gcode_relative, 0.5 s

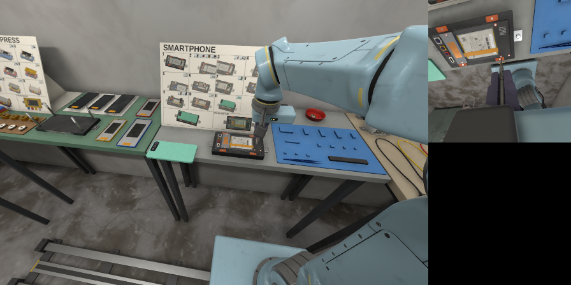R 384 116 105, 1 -1 -100, 5 -100 1, 7. Base. Head 8 46. Camera 20 196 426, 69 10 -72, 14 -99 0

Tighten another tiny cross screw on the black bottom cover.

G91 G1 X-3.7 Y-1.6 Z-1.7 A0.1 B0.1 C52.0 S0.5
